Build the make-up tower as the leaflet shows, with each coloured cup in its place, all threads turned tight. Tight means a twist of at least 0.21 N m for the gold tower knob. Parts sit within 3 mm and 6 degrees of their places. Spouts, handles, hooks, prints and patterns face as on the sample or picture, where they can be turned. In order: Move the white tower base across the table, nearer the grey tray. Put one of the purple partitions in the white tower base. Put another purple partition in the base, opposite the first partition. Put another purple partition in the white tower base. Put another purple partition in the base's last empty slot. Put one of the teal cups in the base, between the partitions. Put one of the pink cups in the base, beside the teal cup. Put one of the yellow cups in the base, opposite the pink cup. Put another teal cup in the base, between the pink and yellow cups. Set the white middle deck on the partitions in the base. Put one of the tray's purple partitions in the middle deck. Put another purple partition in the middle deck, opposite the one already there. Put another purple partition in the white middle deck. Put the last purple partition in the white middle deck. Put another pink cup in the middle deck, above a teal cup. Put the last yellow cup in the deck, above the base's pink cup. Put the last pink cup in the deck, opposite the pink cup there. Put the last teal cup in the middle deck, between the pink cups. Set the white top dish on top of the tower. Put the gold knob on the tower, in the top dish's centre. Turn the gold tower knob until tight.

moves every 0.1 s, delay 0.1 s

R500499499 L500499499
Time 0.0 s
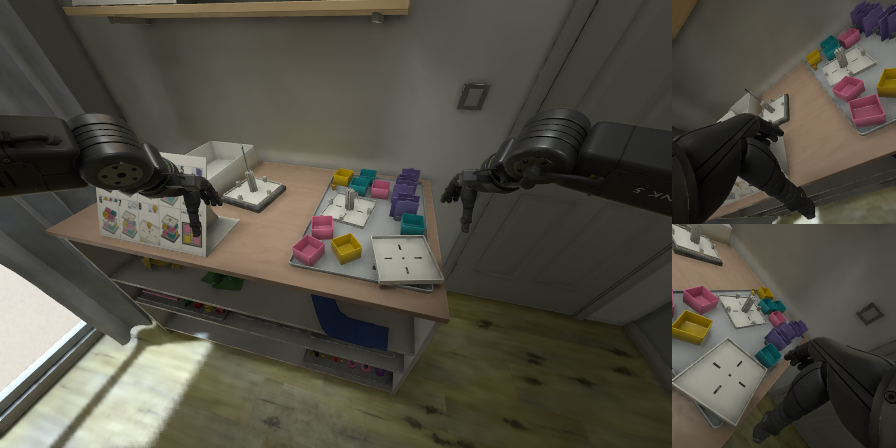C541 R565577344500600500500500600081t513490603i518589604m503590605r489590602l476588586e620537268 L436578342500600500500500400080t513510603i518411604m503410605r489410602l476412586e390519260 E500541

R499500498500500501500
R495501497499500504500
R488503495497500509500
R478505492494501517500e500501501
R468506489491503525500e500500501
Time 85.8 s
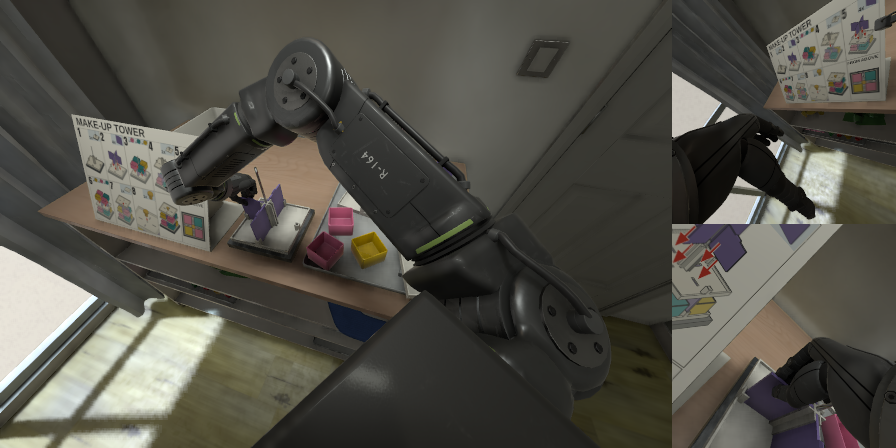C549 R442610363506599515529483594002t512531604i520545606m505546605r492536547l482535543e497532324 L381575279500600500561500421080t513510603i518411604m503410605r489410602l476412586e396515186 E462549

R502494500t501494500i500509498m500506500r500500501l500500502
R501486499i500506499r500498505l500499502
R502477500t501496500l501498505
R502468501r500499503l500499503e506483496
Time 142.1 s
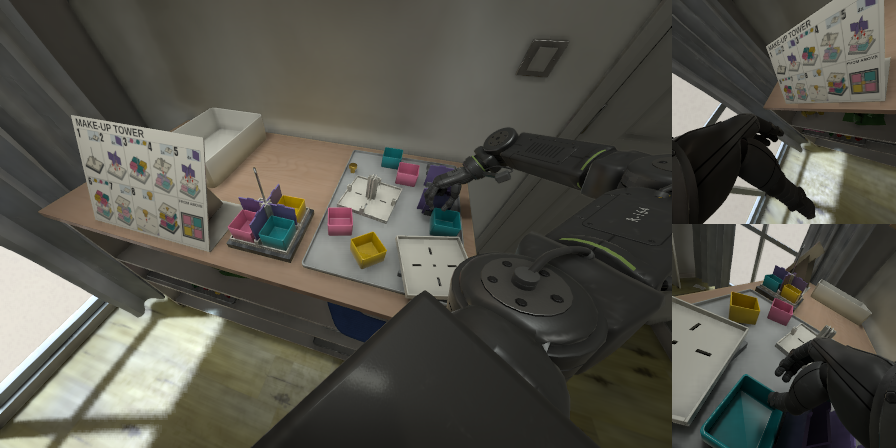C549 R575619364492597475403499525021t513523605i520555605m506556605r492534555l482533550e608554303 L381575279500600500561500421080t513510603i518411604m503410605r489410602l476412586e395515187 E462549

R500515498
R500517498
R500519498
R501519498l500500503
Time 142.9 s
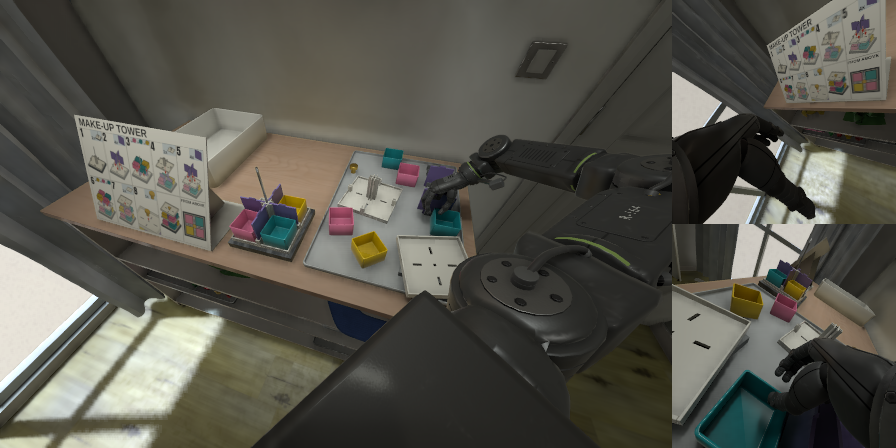C549 R575622366494598479403499523021t513523605i520555605m506556605r491533554l479533546e609555305 L381576280500600500561500421080t513510603i518411604m503410605r489410602l476412586e396515188 E462549

Rr500501502l503500506
Rl504500507
R501506498497501500500
Rt500504500i500498500m500498501l504500503
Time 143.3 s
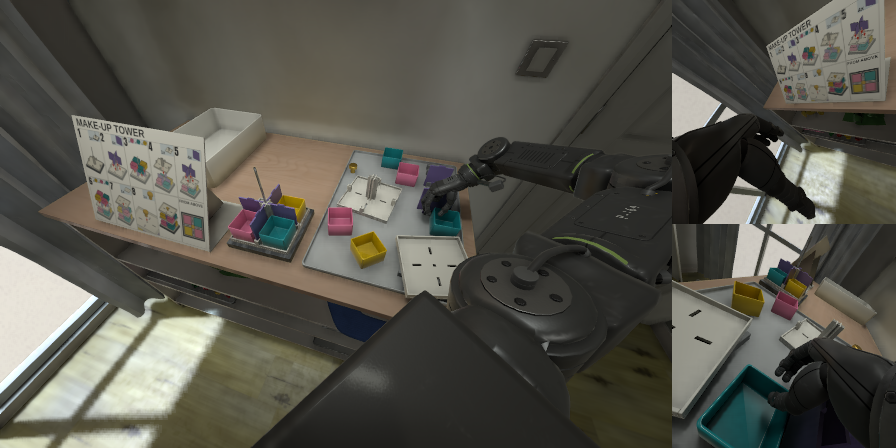C549 R575624365494597478403499523021t513523605i520555605m506556605r491534556l479533550e608555305 L381575280500600500561500421080t513510603i518411604m503410605r489410602l476412586e395515187 E462549

R501507498t500506500i500495500m500496501r501500499l504500501
R501508498m500496500l503500500
R501507498t500505500i500495500m500494500
Rt500505500i500495500m500494500
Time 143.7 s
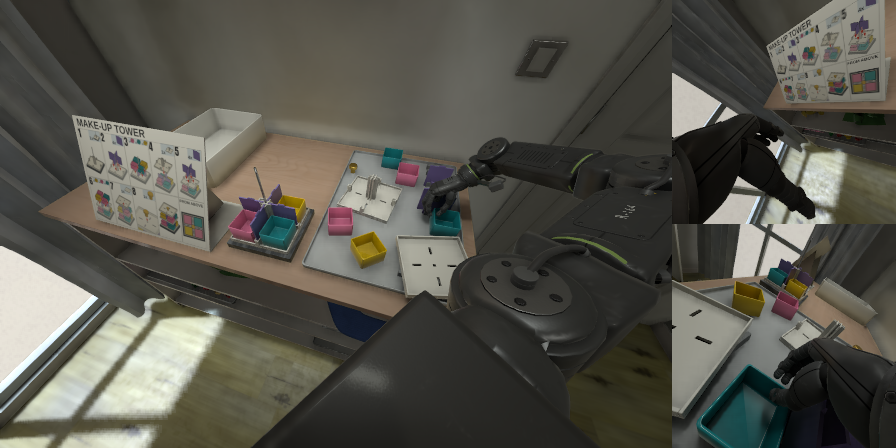C549 R575624365494597478403499523010t513528605i520551605m506552605r491534555l479532549e608555305 L381575280500600500561500421080t513510603i518411604m503410605r489410602l476412586e395515187 E462549

Rt500505500i500495500
R501507498t500505500i500495500m500494500
R501506498t500506500i500495500m500494500
R501504498t501509497i499496499m499496498
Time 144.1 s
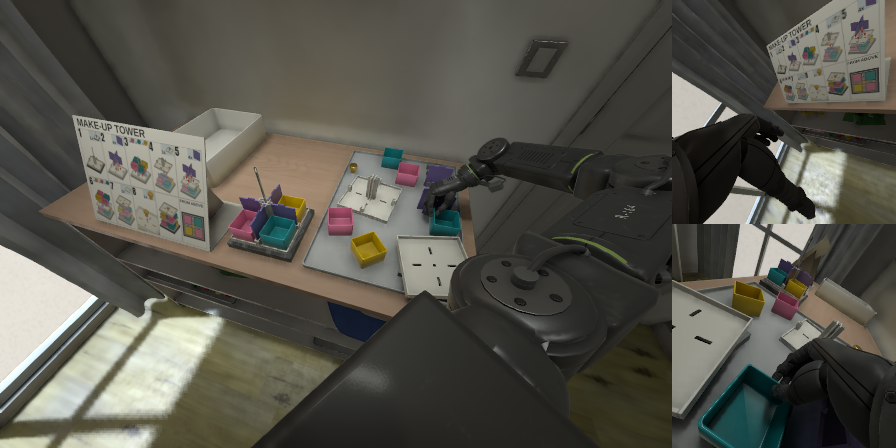C549 R575624365493597478403499523001t513533605i520546606m506545606r491534555l479532549e608555305 L381575280500600500561500421080t513510603i518411604m503410605r489410602l476412586e395515187 E462549

R501497498t503526486i497488494m498489492r500500498l503501499
R501487498t506539472i495480488m498481486l503501498
R496474496t508541468i495478486m499479485r500500497
R489461494i494478487l503501498
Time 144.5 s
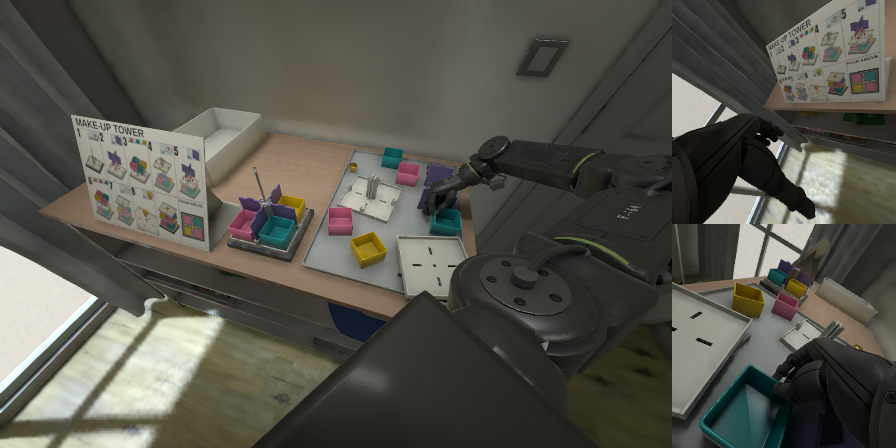C549 R575621364494597476403499523000t513536604i519545605m504544604r491534554l479533548e608554303 L381575279500600500561500421080t513510603i518411604m503410605r489410602l476412586e395515186 E462549

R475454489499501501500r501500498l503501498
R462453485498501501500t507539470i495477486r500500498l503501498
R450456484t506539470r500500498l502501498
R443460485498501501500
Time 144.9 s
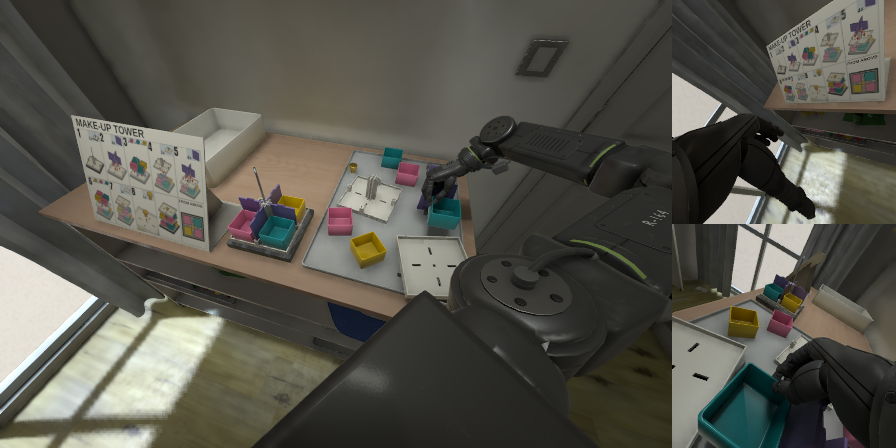C549 R565607361493596475403499524000t515536604i520546605m505544604r492534551l480533546e610551300 L381575279500600500561500421080t513510603i518411604m503410605r489410602l476412586e395515187 E462549

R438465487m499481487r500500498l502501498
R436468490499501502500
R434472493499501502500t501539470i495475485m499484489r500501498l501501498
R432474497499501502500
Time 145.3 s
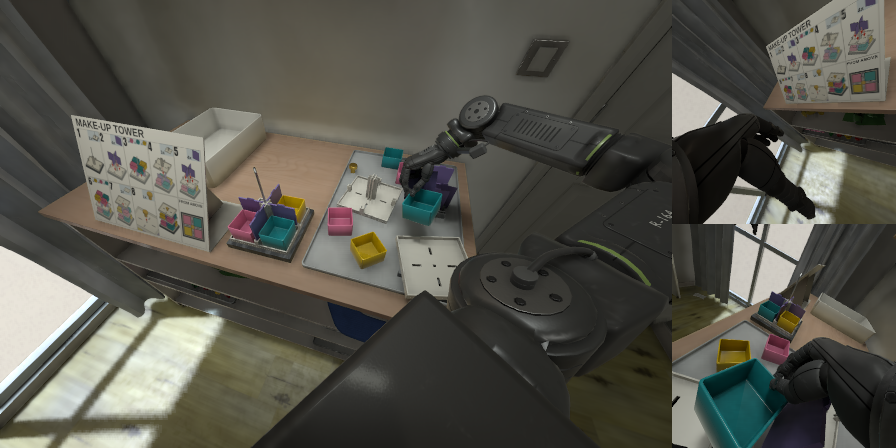C549 R544596358492596473403499525000t519537603i519547605m504540603r492535549l480534544e608551303 L381575279500600500561500421080t513510603i518411604m503410605r489410602l476412586e395515187 E462549

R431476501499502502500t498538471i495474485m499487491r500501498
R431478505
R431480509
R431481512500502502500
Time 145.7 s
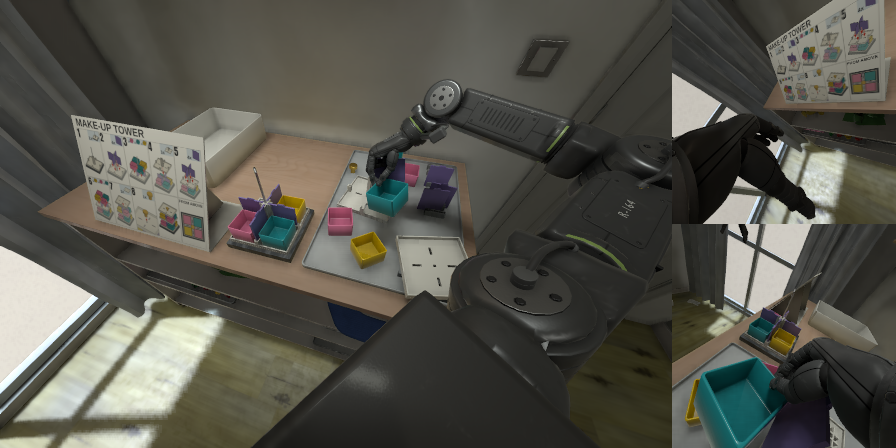C549 R522589359491596472403498526000t519537603i519547606m505540603r492536548l479535543e601555315 L381575279500600500561500421080t513510603i518411604m503410605r489410602l476412586e395515186 E462549

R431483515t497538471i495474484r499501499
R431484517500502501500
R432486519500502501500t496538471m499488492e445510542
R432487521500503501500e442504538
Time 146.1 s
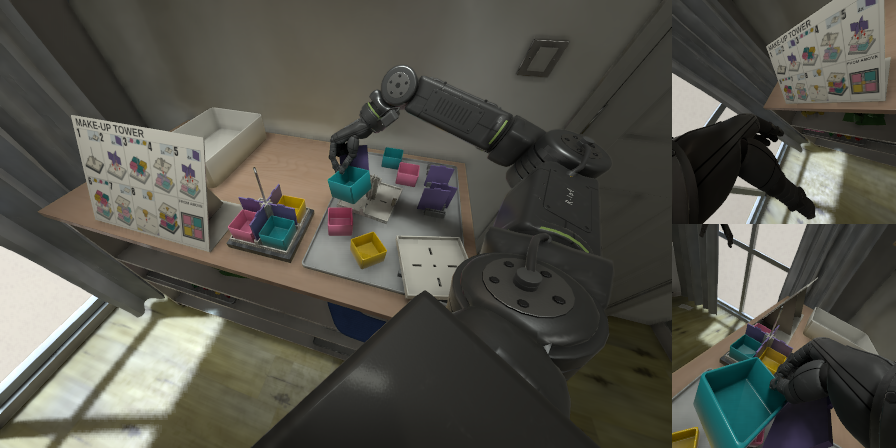C549 R500584365489595472404497528000t519537603i519547605m505540603r491536547l479535543e585560329 L381575279500600500561500421080t513510603i518411604m503410605r489410602l476412586e395515186 E462549

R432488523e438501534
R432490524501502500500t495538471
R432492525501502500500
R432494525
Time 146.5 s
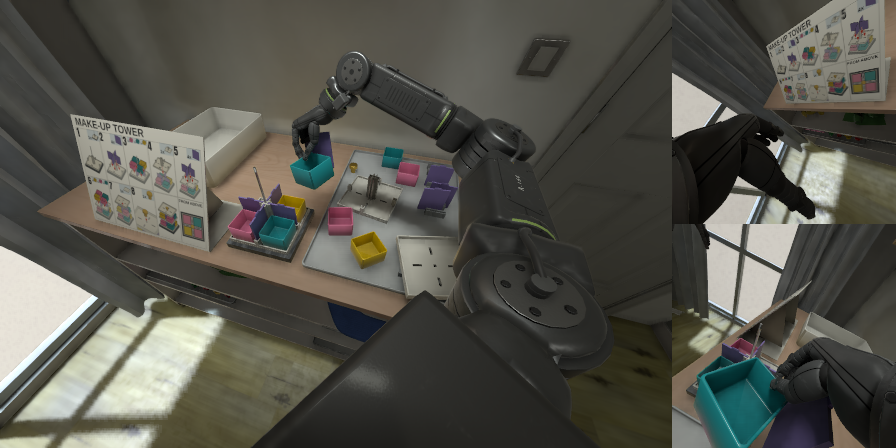C549 R478581373488595472405497530000t518537603i519547605m505541603r491536547l479535543e565560339 L381575279500600500561500421080t513510603i518411604m503410605r489410602l476412586e395515186 E462549

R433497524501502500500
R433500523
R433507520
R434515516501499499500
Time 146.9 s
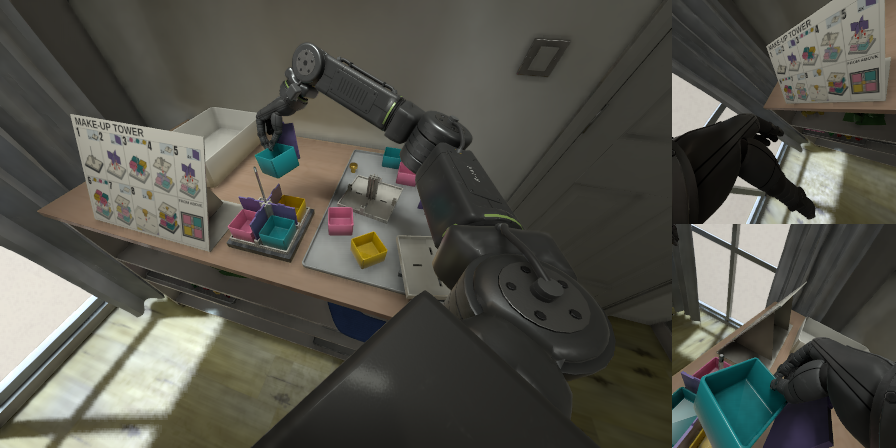C549 R456580381488595471405497531000t518537603i519547605m505541603r491536547l479535543e541558343 L381575279500600500561500421080t513510603i518411604m503410605r489410602l476412586e396515186 E462549

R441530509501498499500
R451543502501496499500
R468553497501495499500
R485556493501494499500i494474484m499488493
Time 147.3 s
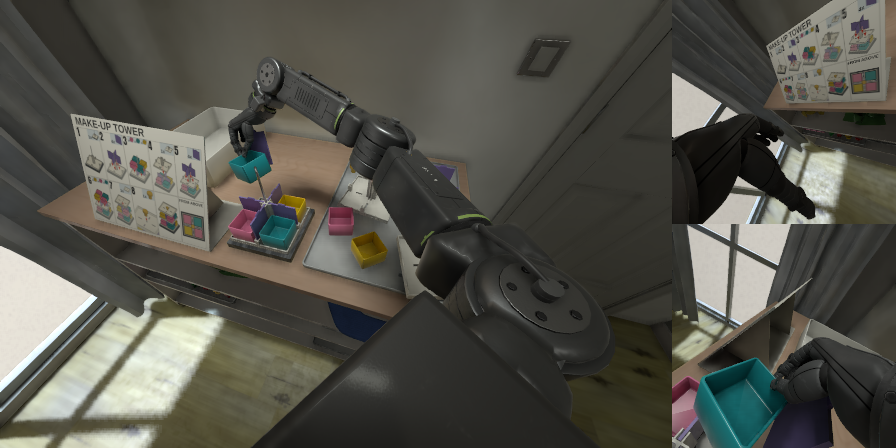C549 R439592383490595471404499528000t518537603i519547605m505541603r491536547l479535543e520561340 L381575279500600500561500421080t513510603i518411604m503410605r489410602l476412586e396515186 E462549

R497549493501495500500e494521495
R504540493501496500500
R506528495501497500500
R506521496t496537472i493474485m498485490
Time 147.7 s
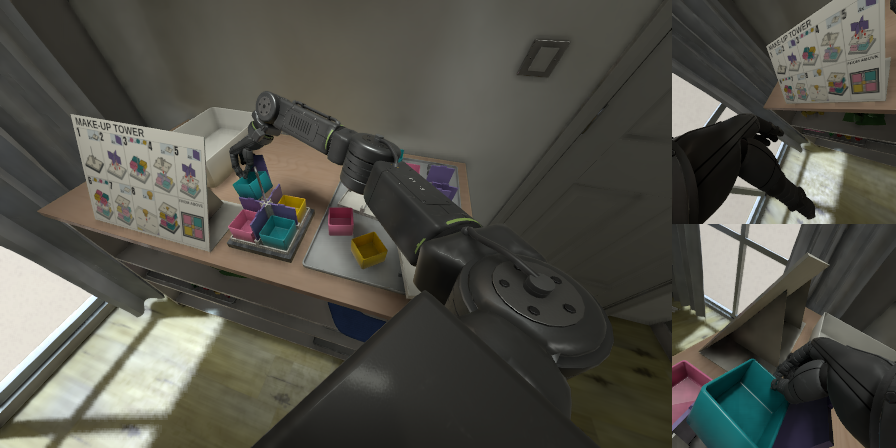C549 R438606381492595471403499523000t517537603i520547606m505543605r491536547l479535543e519567339 L381575279500600500561500421080t513510603i518411604m503410605r489410602l476412586e396515186 E462549

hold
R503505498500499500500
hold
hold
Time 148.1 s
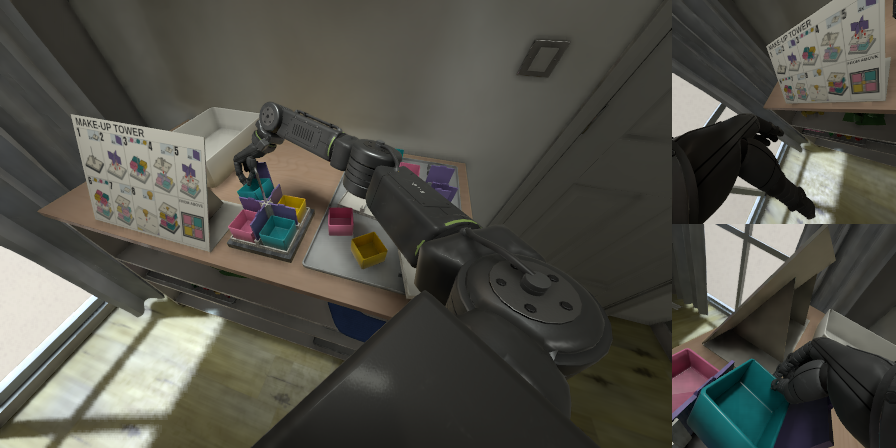C549 R439609381492595471402499521000t517537603i520547606m506543605r491536547l479535543e520569339 L381575279500600500561500421080t513510603i518411604m503410605r489410602l476412586e396515186 E462549

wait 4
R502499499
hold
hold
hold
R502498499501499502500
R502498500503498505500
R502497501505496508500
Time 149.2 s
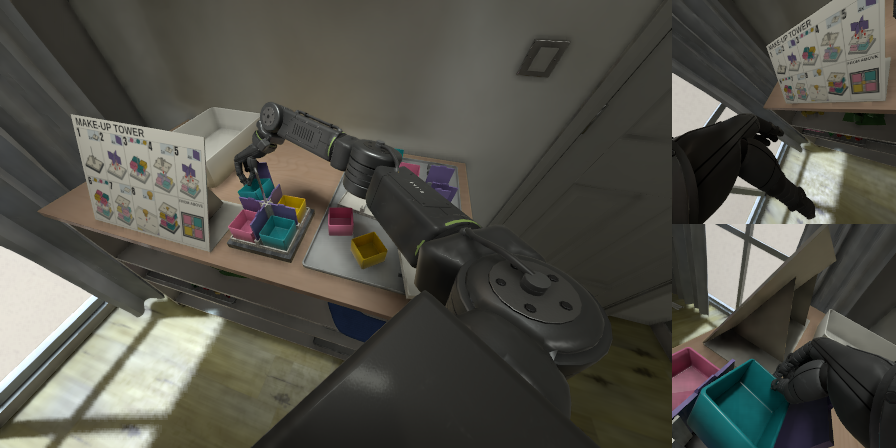C549 R440609381492596472402498521000t517537603i520547606m506543605r491536547l479535543e521569339 L381575279500600500561500421080t513510603i518411604m503410605r489410602l476412586e396515186 E462549

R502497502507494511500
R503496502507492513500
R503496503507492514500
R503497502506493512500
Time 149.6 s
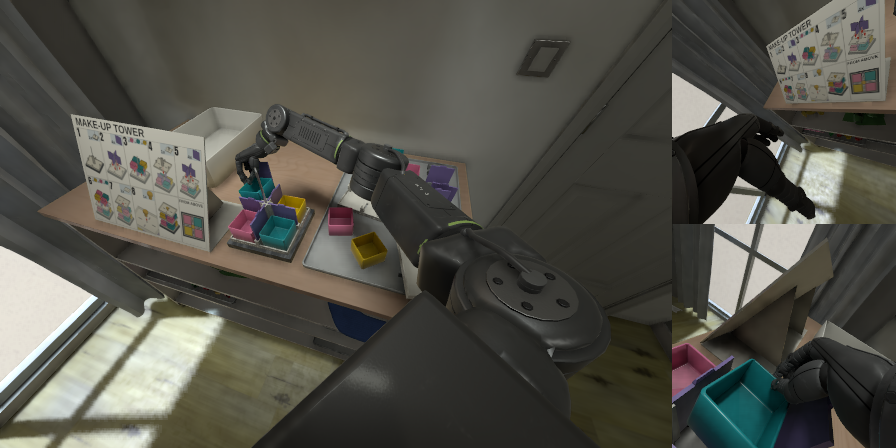C549 R439609382482596478402485513000t517537603i520547606m506543605r491536547l479535543e525573340 L381575279500600500561500421080t513510603i518411604m503410605r489410602l476412586e396515186 E462549

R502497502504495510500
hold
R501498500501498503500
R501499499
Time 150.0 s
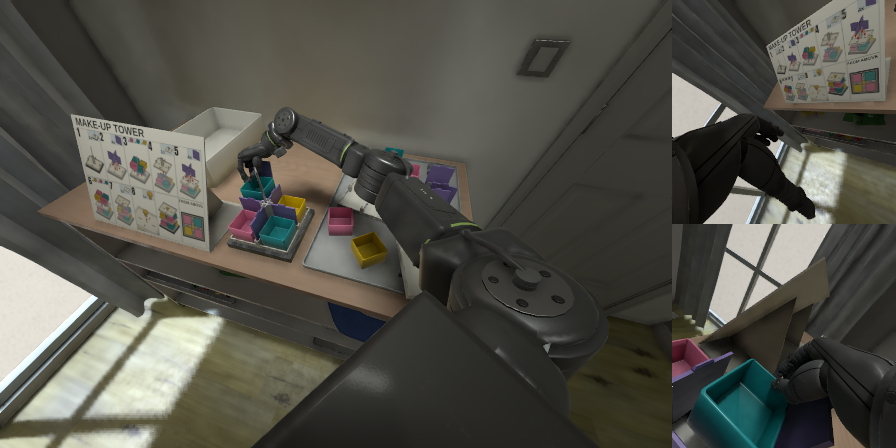C549 R439608383473594481404474507000t517537603i520547606m506543605r491536547l479535543e526575340 L381575279500600500561500421080t513510603i518411604m503410605r489410602l476412586e396515186 E462549

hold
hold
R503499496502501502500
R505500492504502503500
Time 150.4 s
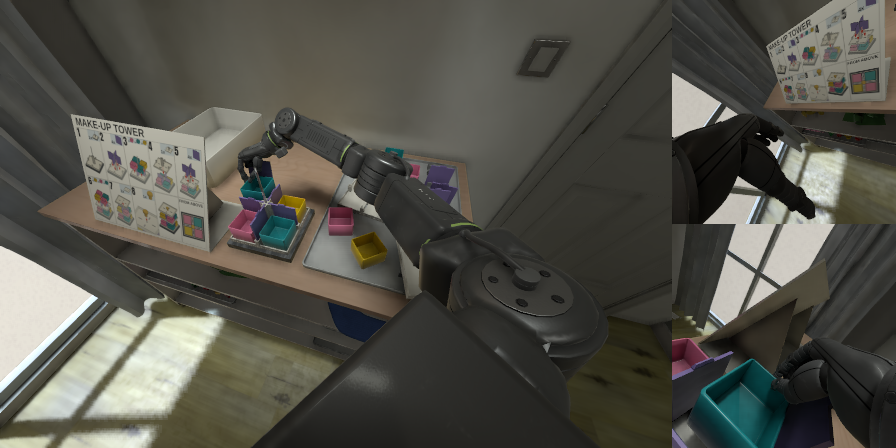C549 R440608383473594481404473506000t517537603i520547606m506543605r491536547l479535543e527575340 L381575279500600500561500421080t513510603i518411604m503410605r489410602l476412586e396515186 E462549

R506502489504502504500
R507504488
R506506490
R505508492
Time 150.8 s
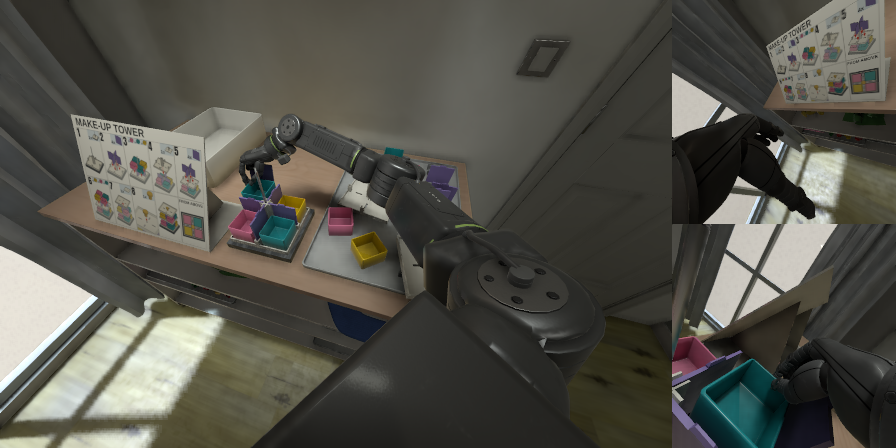C549 R441609380469594485405470507000t517537603i520547606m506543605r491536547l479535543e534578340 L381575279500600500561500421080t513510603i518411604m503410605r489410602l476412586e395515186 E462549

R503510494
R502510496
R503510496
R503510496t496537473m498484489
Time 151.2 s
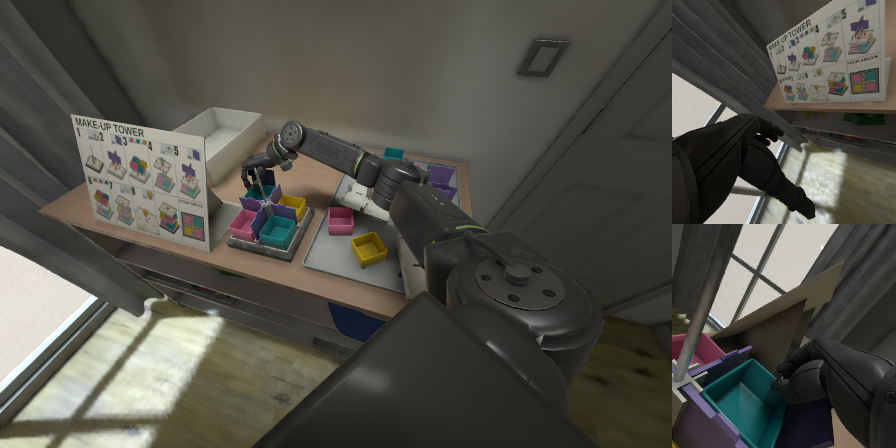C549 R442613378469594485405470507000t517537603i520547606m506543605r491536547l479535543e535580340 L381575279500600500561500421080t513510603i518411604m503410605r489410602l476412586e396515186 E462549

R503510496
R502510497
R501509499
R500509500
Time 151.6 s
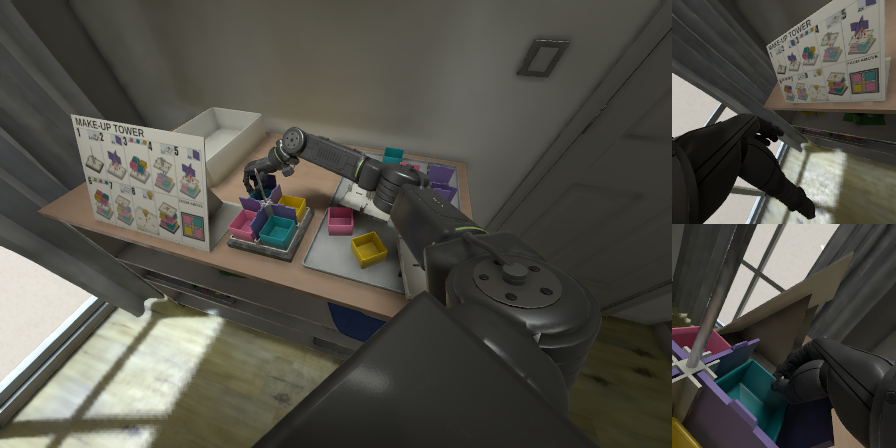C549 R442616378469594485405470507000t517537603i520547606m505543605r491536547l479535543e536582339 L381575279500600500561500421080t513510603i518411604m503410605r489410602l476412586e396515186 E462549

hold
hold
hold
hold
Rt495522488i497489495m500498498
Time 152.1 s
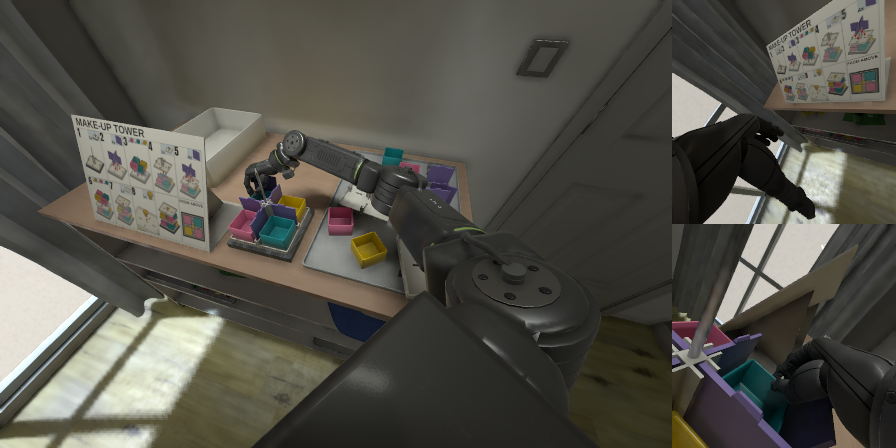C549 R442618378469594485405470507000t517537603i520547606m505543605r491537547l479535543e535583339 L381575279500600500561500421080t513510603i518411604m503410605r489410602l476412586e395515186 E462549

R501501499t498490500i501509500m501510499
Rt499477501m502510499
Ri501509500m502510499
Rt500482501i502507500m501505501
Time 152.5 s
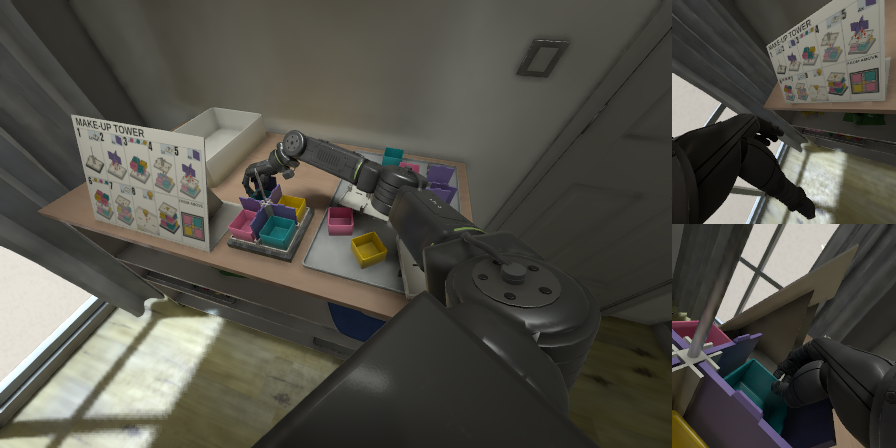C549 R442618378469594485405470507015t515526604i521554605m506552604r491537547l479535543e535582339 L381575279500600500561500421080t513510603i518411604m503410605r489410602l476412586e395515186 E462549

Rt500501500i501501500m499499501
Rt500509500i500498500m499496501
Rt501511500
hold
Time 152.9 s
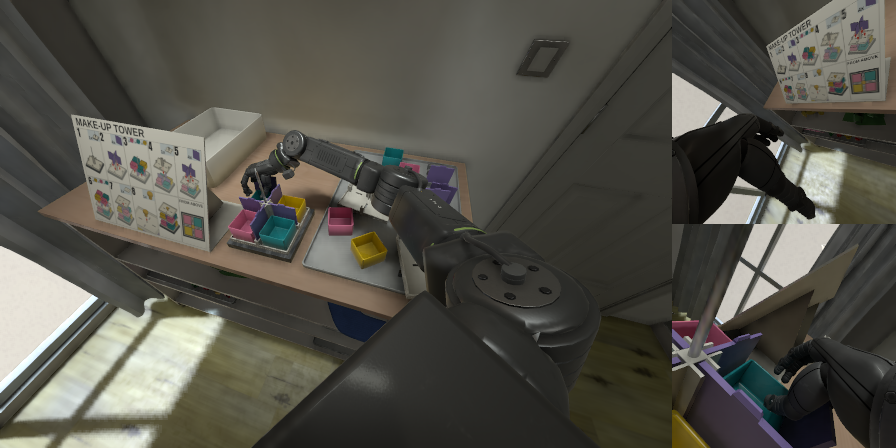C549 R442618378469594485405470507020t516521604i522556606m506552605r491537547l479535543e535582339 L381575279500600500561500421080t513510603i518411604m503410605r489410602l476412586e395515186 E462549

Rt500504500i500499500
hold
hold
hold
R500493499e499494502
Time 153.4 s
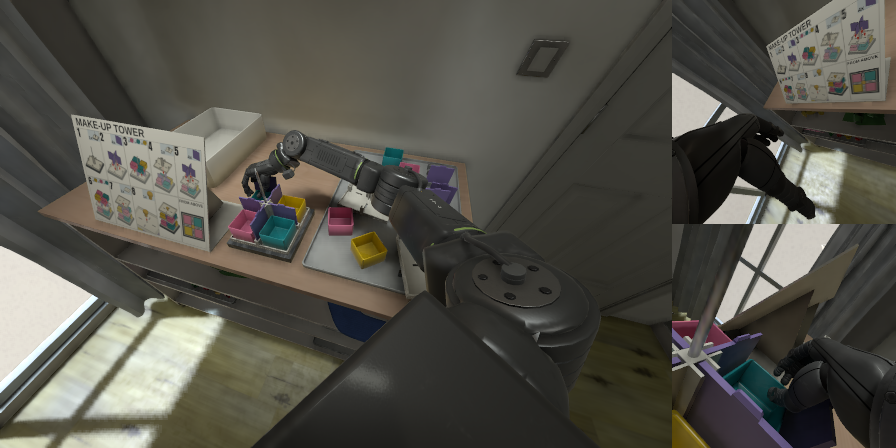C549 R442618378469594485405470507013t516527604i521555606m506551605r491537547l479535543e535582339 L381575279500600500561500421080t513510603i518411604m503410605r489410602l476412586e395515186 E462549

R500484499
R501475499
R502468499
R503458499
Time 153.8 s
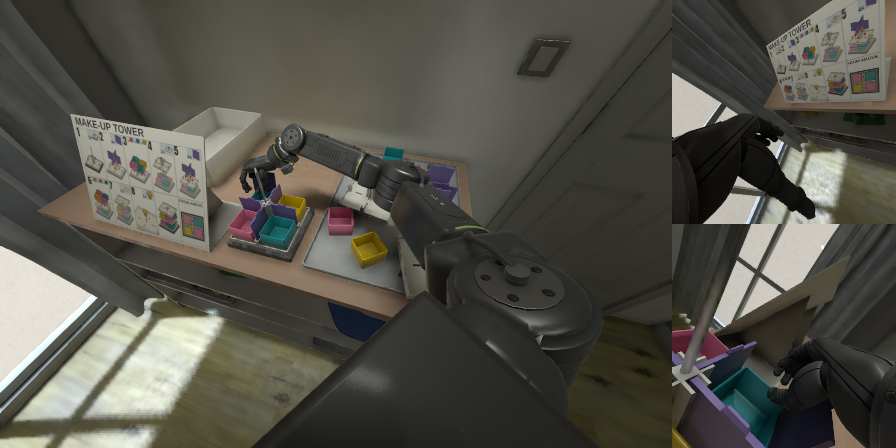C549 R442612378469594485405470507013t516527604i521555606m506551605r491537547l479535543e536579340 L381575279500600500561500421080t513510603i518411604m503410605r489410602l476412586e396515186 E462549

R502447498
R503438498501501500500
R505431497501502500500e506467506
R509428496501505500500
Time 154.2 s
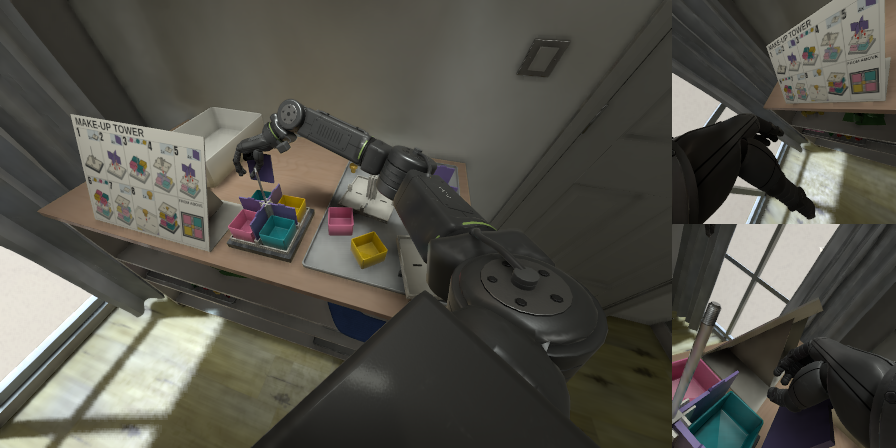C549 R443593378469594486405470508013t516527604i521555606m506551605r491537547l479535543e538571342 L381575279500600500561500421080t513510603i518411604m503410605r489410602l476412586e396515186 E462549

R515429494502507500500
R528438490503511500500
R542450487503514500500
R557470485503515500500
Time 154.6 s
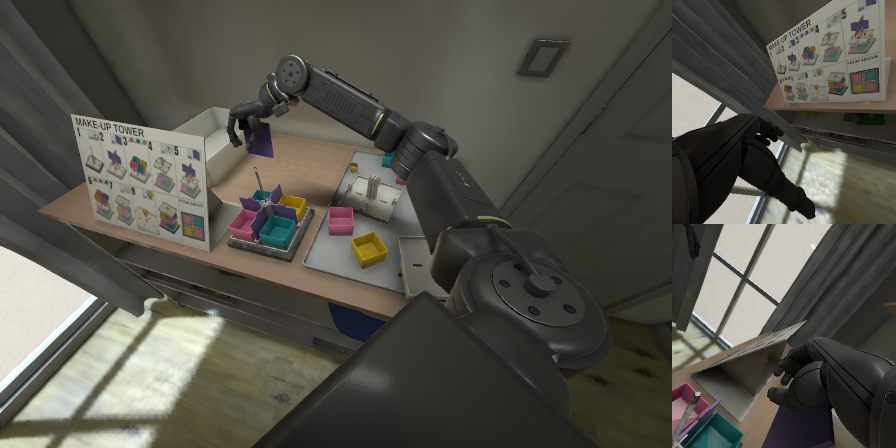C549 R450573376468594492406470517013t516527604i521555606m506551605r491537547l479535543e548562343 L381575279500600500561500421080t513510603i518411604m503410605r489410602l476412586e396515186 E462549

R566487484503515500500
R571501483503513499500
R572509483503512499500
R571514484503510498500
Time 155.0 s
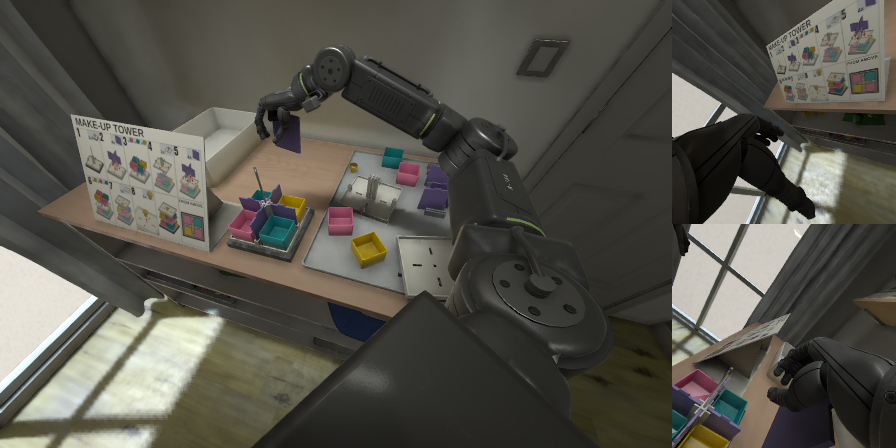C549 R471570371468595501410469531013t516527604i521555606m506551605r491537547l479535543e571560337 L381575279500600500561500421080t513510603i518411604m503410605r489410602l476412586e395515186 E462549

R571517485502508498500
R571518485502507498500
R571519485502506498500
R571519486502505498500
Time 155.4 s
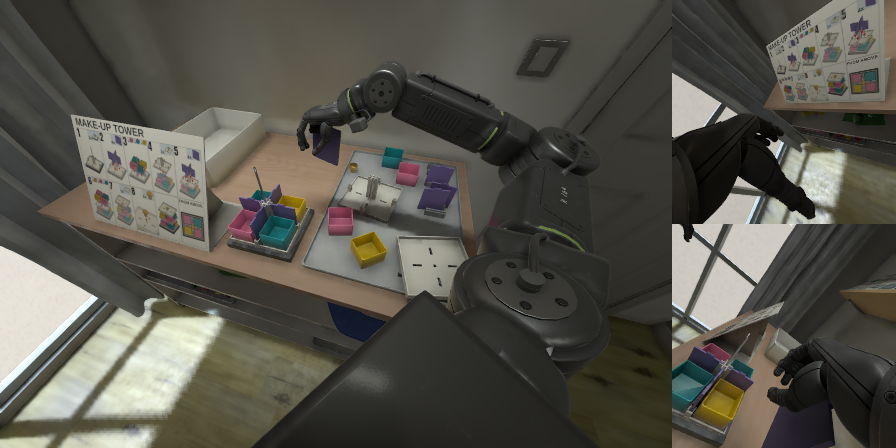C549 R494576367469595507413469538013t516527604i521555606m506551605r491537547l479535543e593558323 L381575279500600500561500421080t513510603i518411604m503410605r489410602l476412586e395515186 E462549

R571520487
R571520487501502498500e541482443
R571520488501501498500e535486443
R570521489501500498500e529494446
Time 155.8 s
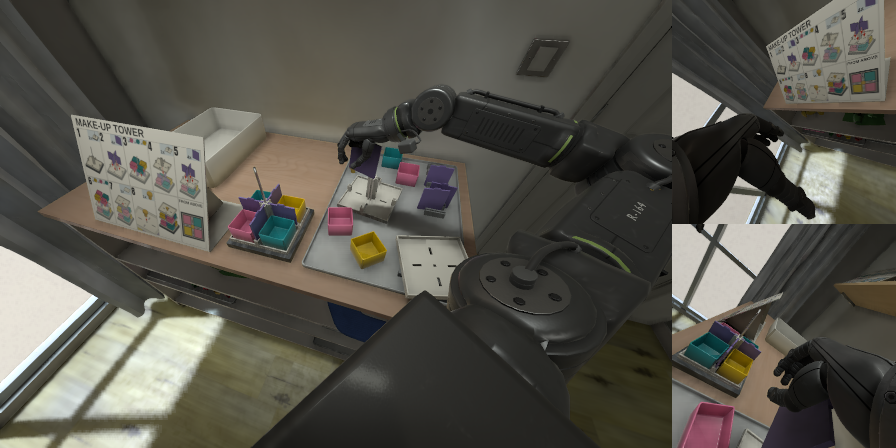C549 R516582363471595510414470540013t516527604i521555606m506551605r491537547l479535543e607551305 L381575279500600500561500421080t513510603i518411604m503410605r489410602l476412586e395515186 E462549

R570523490501499498500
R570524491501497498500
R570526491501495498500
R569528493501493499500
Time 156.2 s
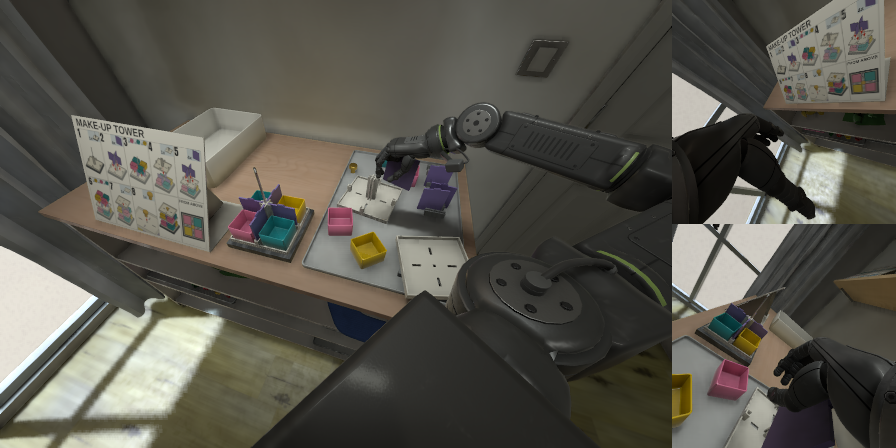C549 R538590361473596510412471538013t516527604i521555606m506551605r491537547l479535543e614552289 L381575279500600500561500421080t513510603i518411604m503410605r489410602l476412586e395515187 E462549

R567532495501491499500
R564537499501488499500
R560543504500485498500
R552547509500483498500
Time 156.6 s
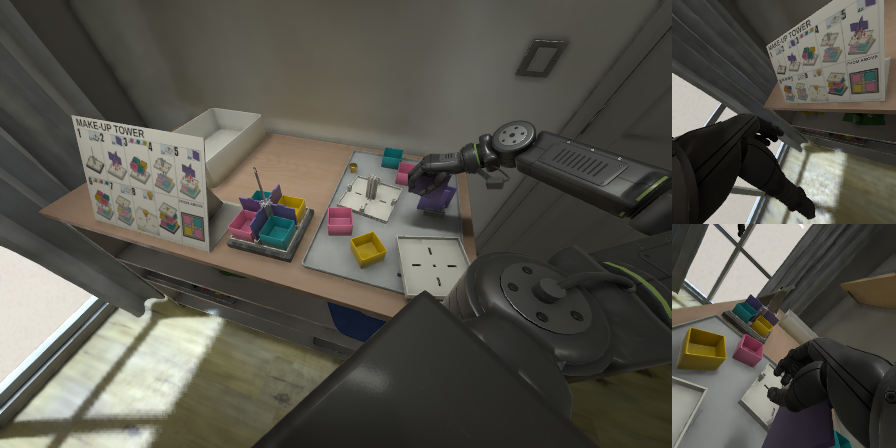C549 R559601360472596508408471527013t516527604i521555606m506551605r491537547l479535543e616558283 L381575280500600500561500421080t513510603i518411604m503410605r489410602l476412586e395515187 E462549

R542549513500483498500
R532544514501485498500
R523536513501489498500
R515526510501492499500
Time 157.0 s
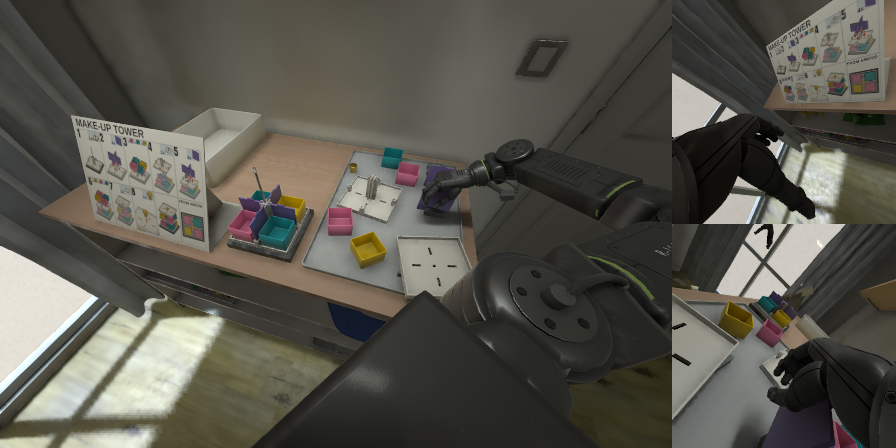C549 R571616364472596503405472511013t516527604i521555606m506551605r491537547l479535543e613561292 L381575279500600500561500421080t513510603i518411604m503410605r489410602l476412586e395515187 E462549

R510519507501495499500
R506511504
hold
hold
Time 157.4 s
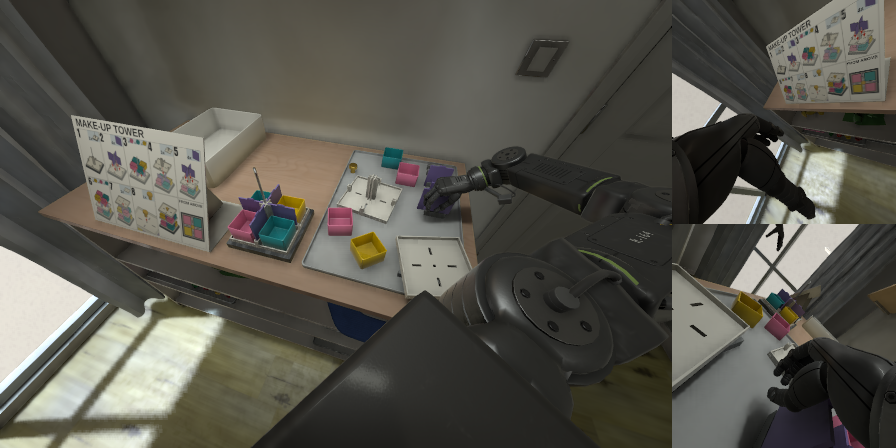C549 R573621366472596502404472507013t516527604i521555606m506551605r491537547l479535543e611562297 L381575279500600500561500421080t513510603i518411604m503410605r489410602l476412586e395515186 E462549

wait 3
R499499499
R498499499
hold
hold
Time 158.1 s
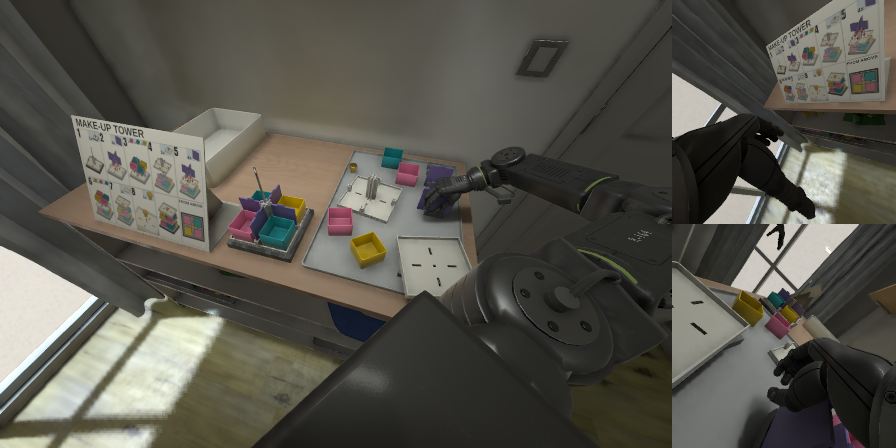C549 R573621366473596502404473507013t516527604i521555606m506551605r491537547l479535543e611562297 L381575279500600500561500421080t513510603i518411604m503410605r489410602l476412586e395515187 E462549

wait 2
R500499499
R500499500
R501499501501500499500
R501500501
hold
